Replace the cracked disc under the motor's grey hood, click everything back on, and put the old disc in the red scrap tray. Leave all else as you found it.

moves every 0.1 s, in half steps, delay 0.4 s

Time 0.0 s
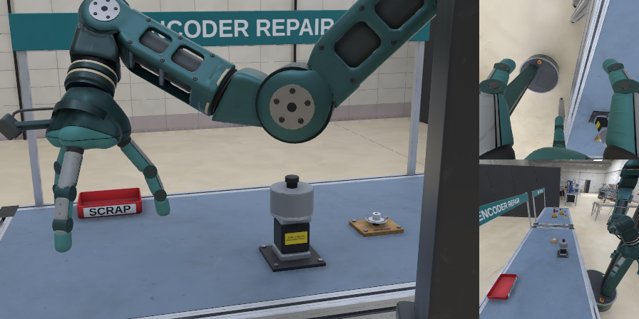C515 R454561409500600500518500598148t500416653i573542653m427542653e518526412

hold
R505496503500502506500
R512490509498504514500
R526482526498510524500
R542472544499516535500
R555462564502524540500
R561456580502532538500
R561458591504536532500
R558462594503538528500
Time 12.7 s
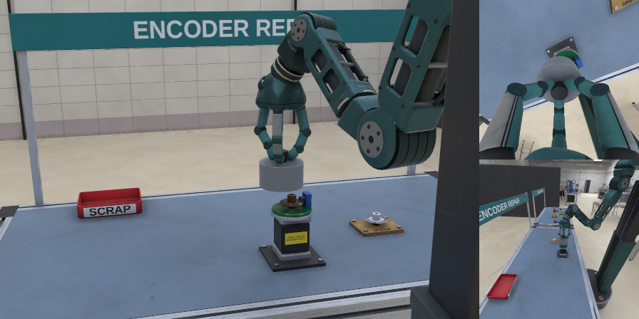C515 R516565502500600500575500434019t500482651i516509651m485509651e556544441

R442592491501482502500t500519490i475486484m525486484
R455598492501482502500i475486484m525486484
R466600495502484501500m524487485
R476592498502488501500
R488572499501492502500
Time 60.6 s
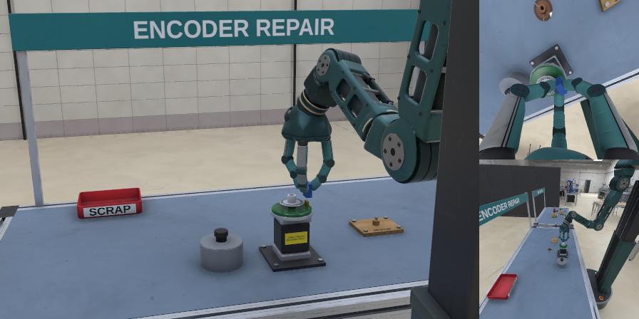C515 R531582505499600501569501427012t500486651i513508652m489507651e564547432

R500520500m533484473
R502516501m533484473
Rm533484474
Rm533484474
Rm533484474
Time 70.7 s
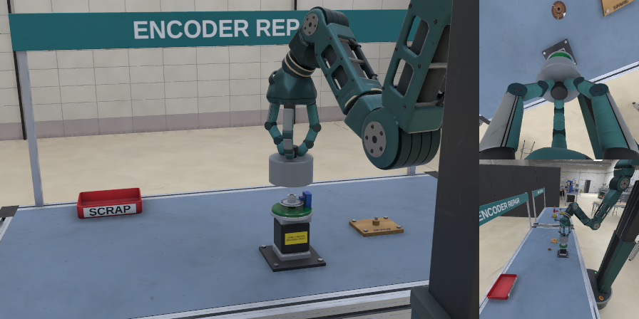C515 R524566503500600500574500432020t500482652i516509652m484509652e559544440

hold
hold
hold
R498502499t500528483i466481473m534480472
R498504501498500501500t500529482i465480472m535480471
R500508500
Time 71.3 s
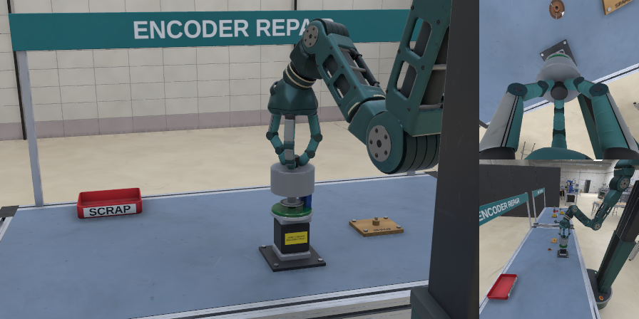C515 R524568503500600501573500432020t500482652i516509652m484509652e559545439

R502512501
R500520500
R500524500
R500528500
R500528500
R500526500
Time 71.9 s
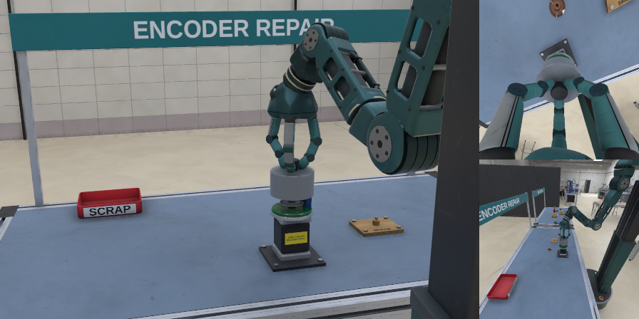C515 R524571503500600499573500432019t500482652i516509652m484509652e560545438

R500522500
R500512500
hold
hold
R500512500
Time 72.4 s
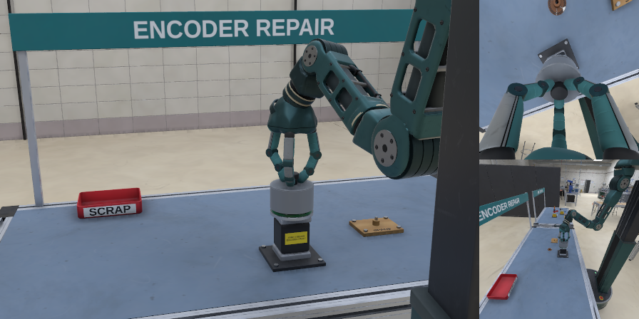C515 R524578503500600499573500432019t500482652i516509652m484509652e561546436

R500524500
R501536498
R500546500498500499500
R500546500
R500542500
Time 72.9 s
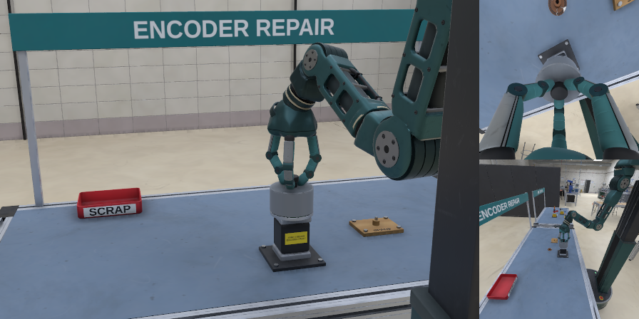C515 R524579503499600501573501432019t500482651i515509651m484509651e561546435

R495506511498500499500
hold
hold
R495506509
hold
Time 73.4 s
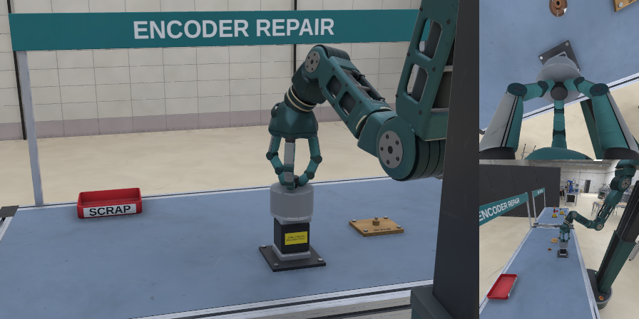C515 R524579503499600501573502432019t500483651i515509651m484509651e561546435

R496504507
R499498504499500498500
R502494501
hold
hold
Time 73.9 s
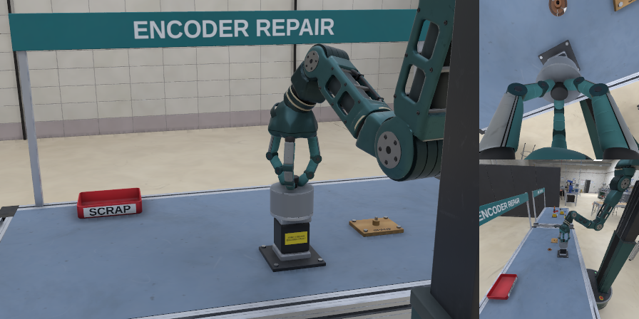C515 R524579503499600501573502432019t500483651i515509651m484509651e561546435

hold
hold
hold
Rt500518491i477487486m523487486
Rt500503498i496497498m505497498
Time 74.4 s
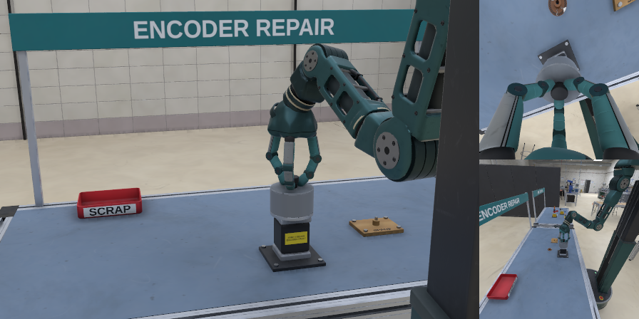C515 R524579503499600501573501432019t500483651i515509651m484509651e561546434

Rt500499500i501500500m499500500
Rt500499500
Rt500499499i501501499m499500499
Rt500499499i501501499m499500499
Rt500493500i507504500m495503500
Rt500491501i508505501m493504500
hold
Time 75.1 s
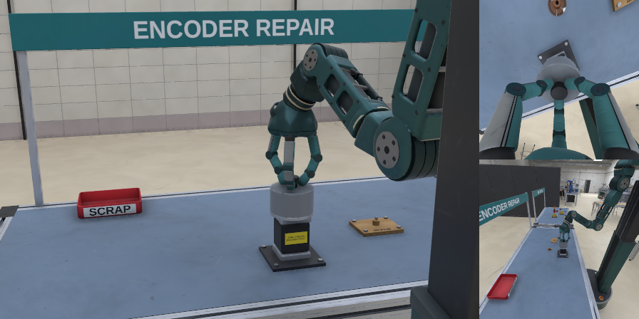C515 R524579503500600501573501432025t500480652i518510652m481511652e561546435

hold
Rm499501500
hold
hold
R500488500
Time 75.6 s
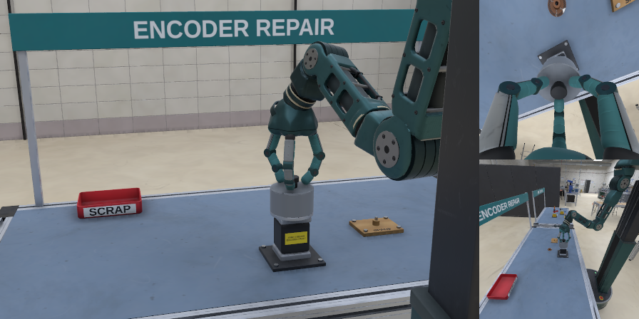C515 R524578503500600501573501432041t500471652i525514652m475515652e561546435

R500472500
R501458504
R503454511t500502500i498499500m501499500
R506464533t500505500i496498500m503498500
R510480556498502499500
R514508580498504499500t500505500i496498500m503498500
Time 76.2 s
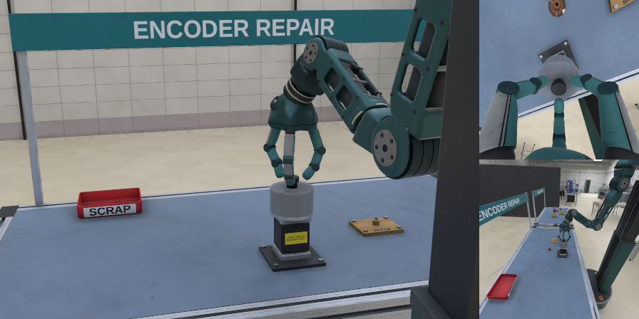C515 R524573503500600501573501432043t500470652i526515652m474515652e560546437

R518534596i496498500m503498500
R518556596500504500500m503498500
R516570589502504501500t500501500m503498500
R515586576t500506498i494496497m506497498
R512596563502504501500t500501500i500500501m501500500
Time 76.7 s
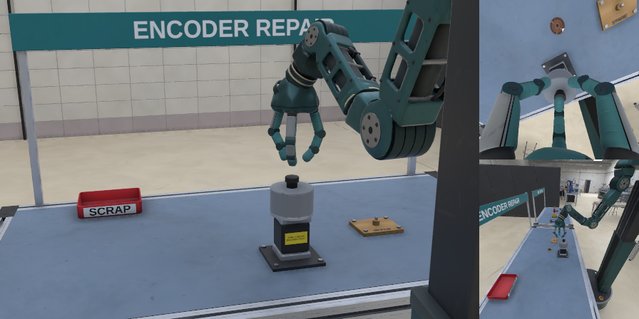C515 R527570517500600500572500431034t500476652i522513652m477513652e558542447

R508602548t500504499i495497499m504497499
R505604535t500497501i502501501m499501501
R503588519502502501500
R502566509i503502501m498501501
R502542501504502499500
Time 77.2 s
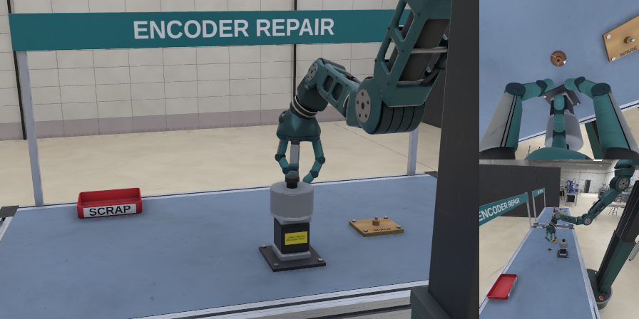C515 R531591537500600499570499429024t500480652i518510652m482511651e559535460

R501526498
hold
R500502500
hold
hold
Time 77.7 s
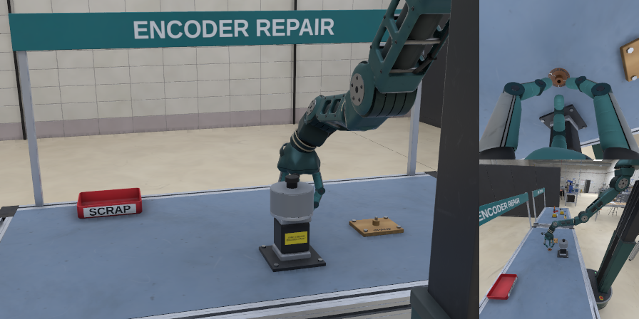C515 R531609541500600500569500428027t500478652i519511652m481511652e558530467

hold
R498510499
R498520499498500501500
R498524499
R500524500t500502500i498499500m502499500
R500522500t500505500i496498500m504498500
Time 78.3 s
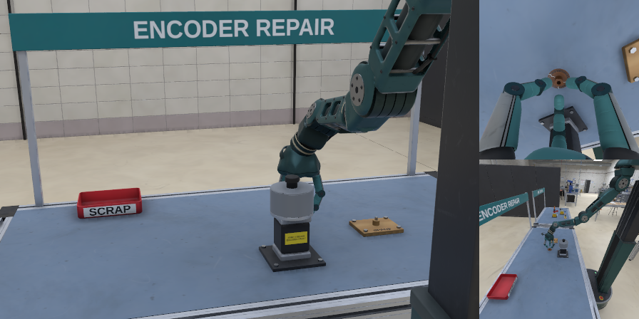C515 R531611541500600500569500427027t500478652i519511652m481511652e557529468

R500516500
Rt500505500i496497500m504498500
Rt500504500i496497500m504498500
Rt500504500i496497500m504498500
Rt500505500i495497500m504498500
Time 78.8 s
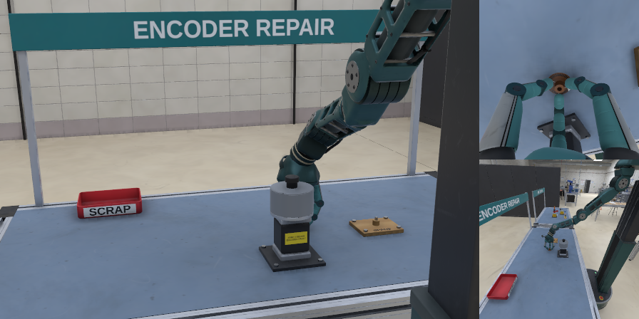C515 R531616541500600499569500428021t500482652i516509653m484509652e556524473

Rt500503498i495497497m505497497
Rt500509495i487493492m512493493
Rt500515491i481489486m519489487
Ri481489487m519489487
R500498500
R500488500i482490489
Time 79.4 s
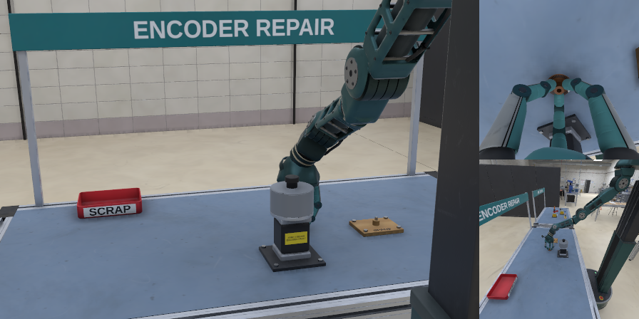C515 R531616541500600499569500427014t500485653i513508653m486508653e556524474

R498472501502500501500
R487444509503502503500
R474422518505504503500
R459410528509506505500
R448410534509506505500
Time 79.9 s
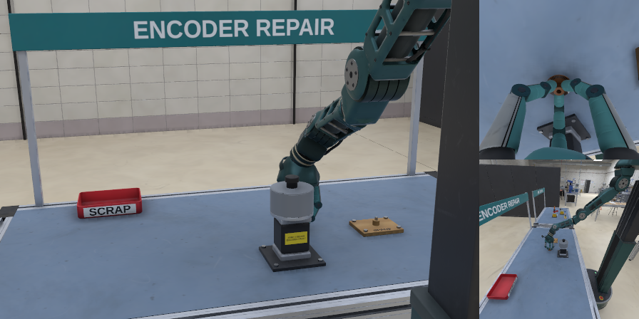C515 R531616541500600499569500428011t500487651i511507652m487507652e556525472

R442410540511506505500
R439412544511506507500
R439414544511506507500
R439414542511506507500
R444418539509506505500
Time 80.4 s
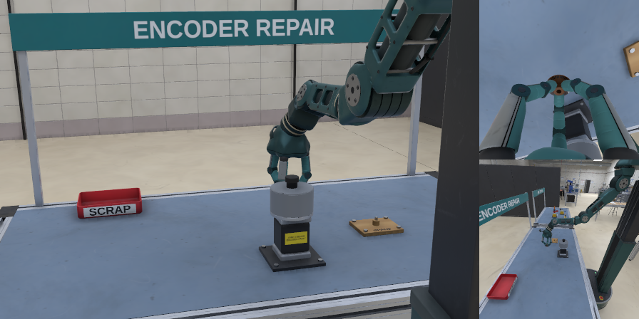C515 R523596546497600506566506425011t500487651i511507652m487507652e555529467

R450426534507506504500
R462446525505504503500
R477466515504502501500
R492484506502500501500
hold
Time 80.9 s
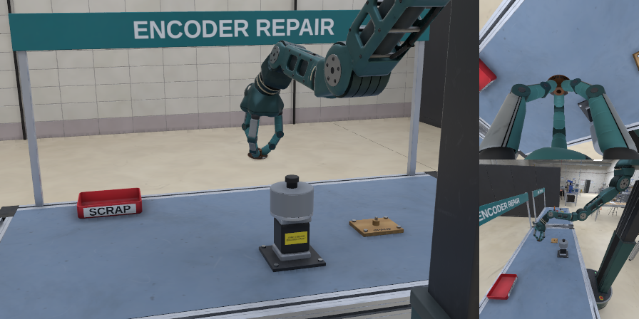C515 R506572558492598516561518423011t500487651i511507652m487507652e545519475

hold
hold
R500502500
R500508500
R500520500e500518500
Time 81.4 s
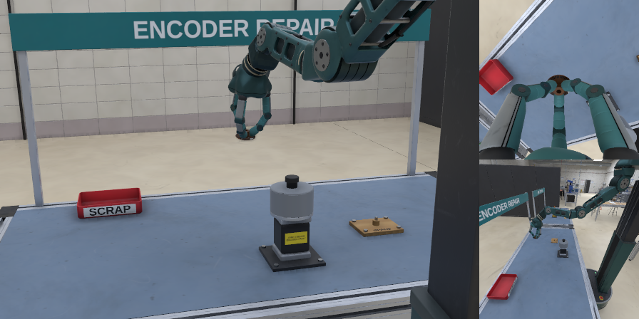C515 R502565561491598518560520422011t500487651i511507652m487507652e543516476

R500534500e500536500
R500548500e500546500
R499552502i482491489m519488488e500544500
R500550500e500544500
R500544500e500542500
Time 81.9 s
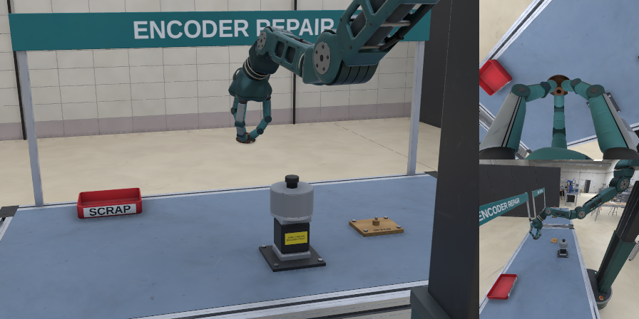C515 R502568561491598518560520422011t500487651i511507652m487507652e544517476

R500542500e500542500
R500540500e500542500
R500542500i482491489m519488487e500544500
R500544500e500544500
R500542500e500544500
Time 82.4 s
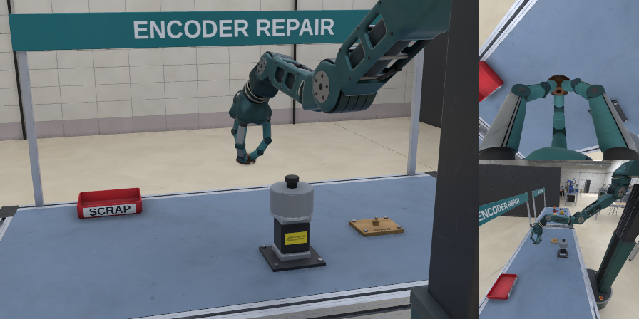C515 R502582561491598518560520422011t500487651i511507652m487507652e544531476

R500542500e500544500
R500540500i482491489m519488487e500544500
R500530500i482491489m519488487e500544500
R500514500i482491489m519488487
Ri482491489m519487487
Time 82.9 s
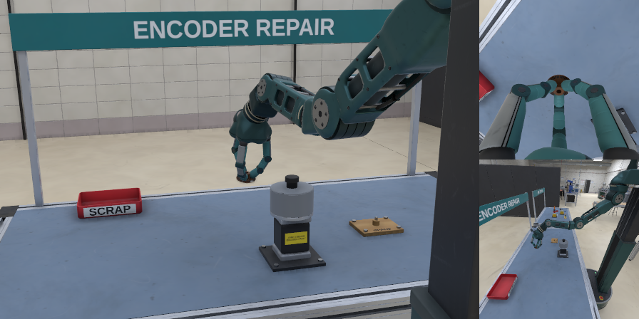C515 R502593561491598518560520422011t500487651i512507652m487507652e544541476

Ri482491489m519487487
Ri482491489m519487487
Ri482491489m519487487
Ri482491489m519487487
Ri482491489m519487487 B500500506
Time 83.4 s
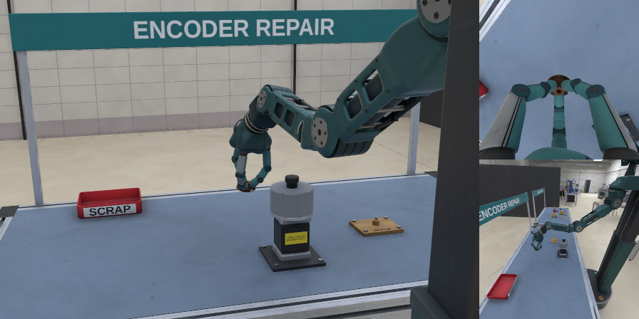C515 R502598561491598518560520422011t500487651i512507652m487507652e543549476

Ri482491489m519487487 B500500518
Ri482491489m519487487 B500500536
R497500497i482491489m519487487 B500500552
R495500497i482491489m519487487 B500500563
Ri482492489m519487487 B500500569
R498500499i482492489m519487487 B500500571
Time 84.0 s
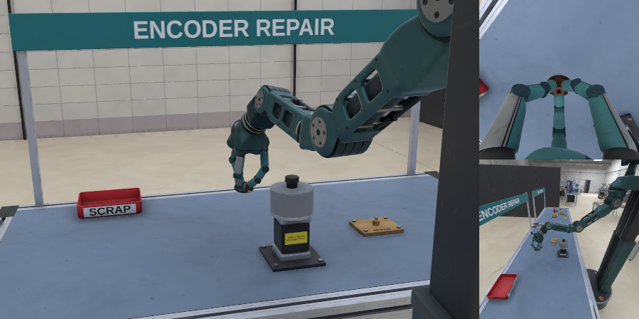C515 R499598560490598518561520423011t500487651i512507652m487507652e542548476

Ri482492489m519487487 B500500568
Ri482492489m519487487 B501500561
Rt499514493i482492490m519487487 B501500549
Rt499514493i482492490m519487487 B500500534
R501500502t499514493i482492490m519487487 B500500517
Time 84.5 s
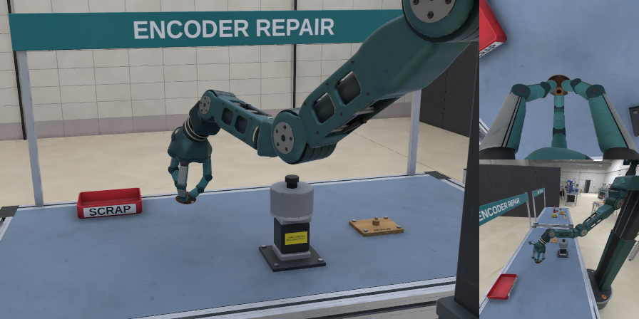C515 R463598539486598515577520439011t500487651i512507652m487507652e524548467

R503500503t499514493i482492489m519487487 B505500504
R505500503t499514493i482492489m519487487 B515500499
Rt499514492i482492489m519487487 B527500499
Rt499514492i482492489m519487487 B540500502
Rt499514492i482492489m519487487 B551500503
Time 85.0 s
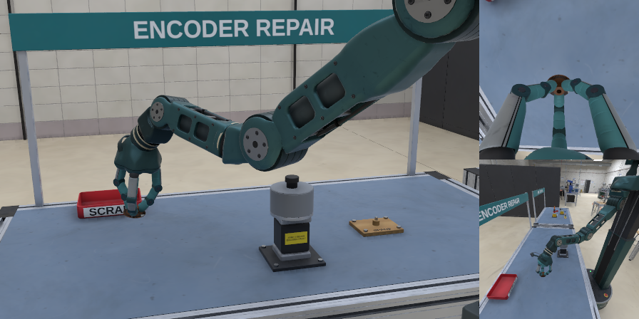C515 R441598520484598513585520452011t500487652i512507652m487507652e513548459

Rt499513493i482492489m519487487 B559500503
Rt499513493i482492489m519487487 B563500503
Rt499513493i482492489m519487487 B565501502
Rt499513493i482492489m519487487 B565501502
Rt499513493i482492489m519487487 B562500500
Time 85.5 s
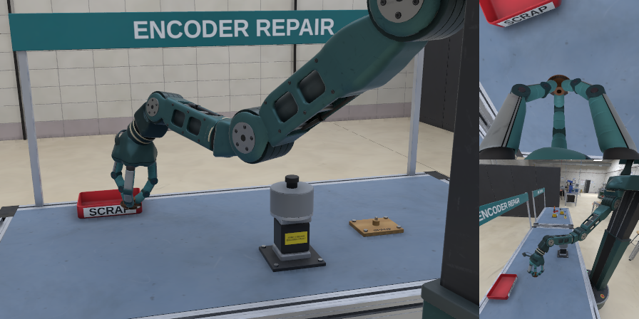C515 R434598538484598513585520451011t500487651i512507652m487507652e503549479

Rt499513493i482492489m519487487 B555500499
Rt499513493i482492489m519487487 B546500500
Rt499513493i482492489m519487487 B535500501
Rt499513493i482492489m519487487 B522500500
Rt499513493i482492489m519487487
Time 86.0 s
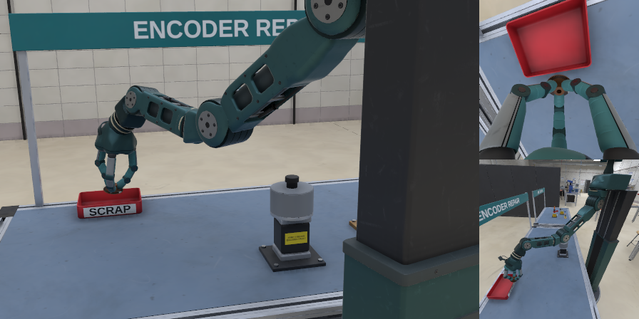C515 R417598567484598513585520452011t500487651i512507652m487507652e488548507

Rt499513493i482492489m519487487
Rt499513493i482492489m519487487
Rt499513493i482492489m519487487
Rt499513493i482492489m519487487
Rt499513493i482492489m519487487
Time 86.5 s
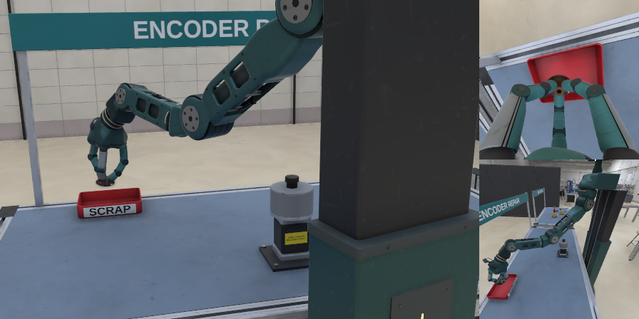C515 R410598578484598513585520452011t500487651i512507652m487507652e483548516

Rt499513493i482492490m519487487
Rt499513493i482492490m519487487
Rt499513493i482492490m519487487
Rt499513493i482492490m519487487
Rt499513493i482492489m519487487
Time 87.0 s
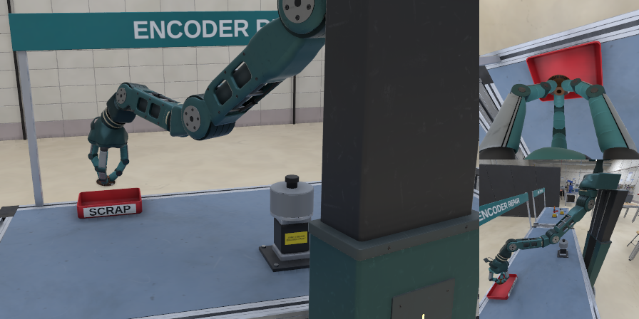C515 R411598578484598513585520452011t500487651i512507652m487507652e483549516

R503506503t499513493i482493489m519487487
R509516505499500498500t499513493i482493490m519487487
R514536508495502495500t499513493i482493490m519487487
R515556512492502490500t499513493i482493490m519487487
R516564510492502490500t499513493i482493490m519487487
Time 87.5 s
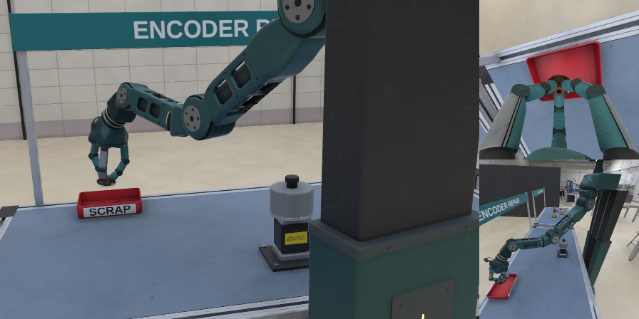C515 R411598578484598513585520452011t500487651i512507652m487507652e483549516

R509554506494502492500t499513493i482493490m519487487
R503538503t499513493i482493490m519487487
R500524500499500498500t499513493i482493490m519487487
R501516498t499507497i490496495m510493494
Rt500499500i499500500m501500500
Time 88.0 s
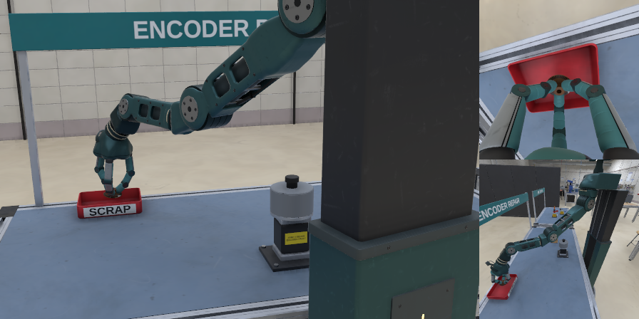C515 R415610580491599508586512450011t500487651i512507652m487507652e480541521

Ri501500500m499500500
Rt500499500i501501500m499501500
Rt500499499i501501499m499501499
Rt500498499i502501499m498501499
Rt500494500i506503500m495503500
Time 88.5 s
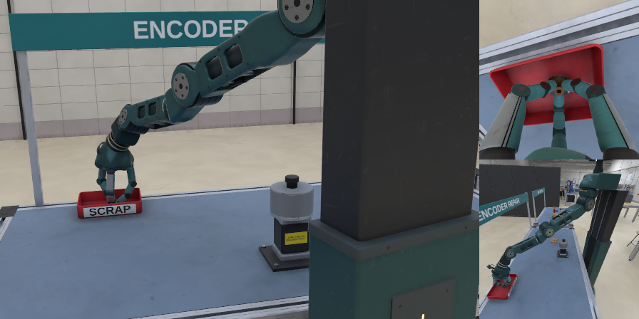C515 R415615580493599507586510449013t500486652i512507652m486508652e477533524

Rt500494501
Rm497502501
hold
hold
Rt500499500
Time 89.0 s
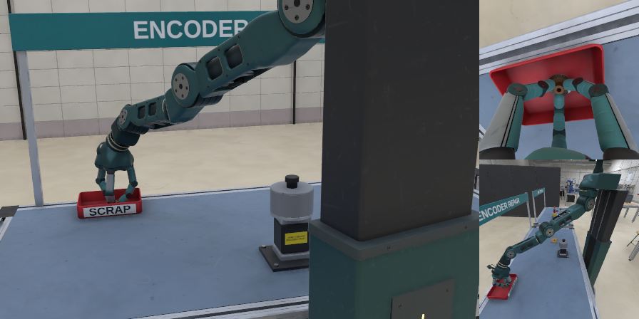C515 R415615580492599507586510449020t500482651i515509652m483510651e477534524

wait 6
R500486500
R500470500t500497500i503502500m497502500
R502460501t500491500i508505500m492504500
R502452499t500486500i512507500m488507500
R508444494t500483500i515509500m485508500
R514438487t500483500i516509500m484509500
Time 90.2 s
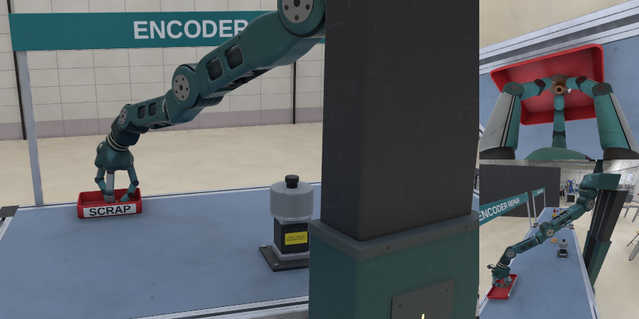C515 R415614580492599507586510449029t500477652i519511652m480511652e478536523

R520424480t500483500i516509500m484509500
R523418477t500483500i516509500m484509500
R519432482t500482500i516510500m484509500
R511456489t500482500i517510500m484509500
R505480497t500482500i516509500m484509500
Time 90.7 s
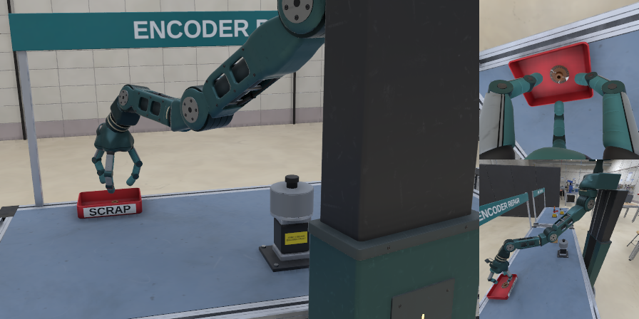C515 R417601579492599507586510449066t500458652i535520652m465520653e483546519

R500494500t500482500i516509500m484509500
Rt500486500i513507499m487508499
Rt500491499
Rt500497500i503502500
hold
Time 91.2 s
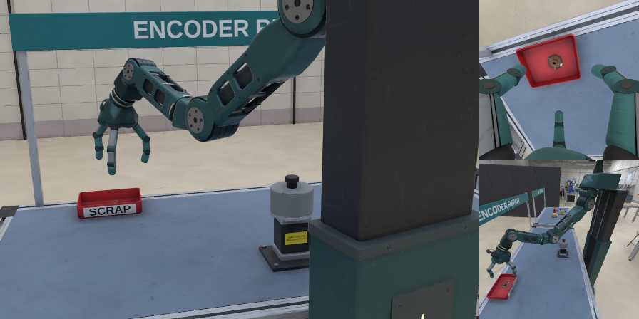C515 R421586575492599507586510449123t500430653i560535653m440535653e485549517

Rt500501500
hold
hold
hold
hold
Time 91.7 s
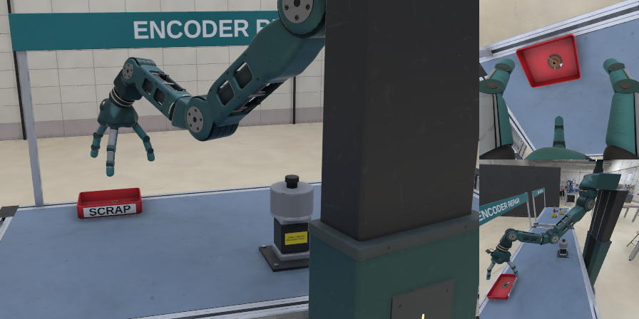C515 R421586575493599507586510449148t500415652i574542652m427542652e484549517

hold
hold
hold
hold
hold
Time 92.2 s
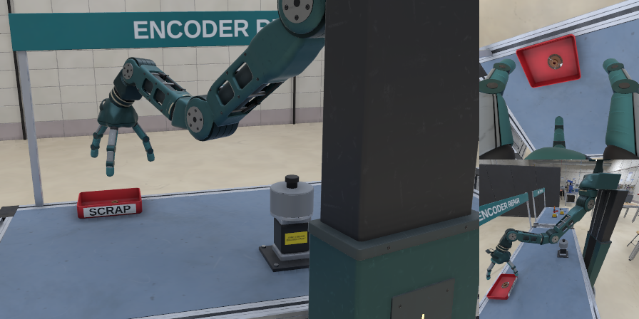C515 R421586575493599507586510449148t500416652i573542653m427542652e484549517

hold
hold
hold
hold
hold
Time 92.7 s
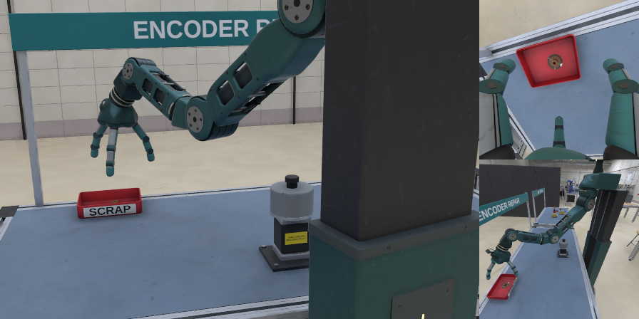C515 R421586575493599507586510449148t500416652i573542653m427542652e484549517

done
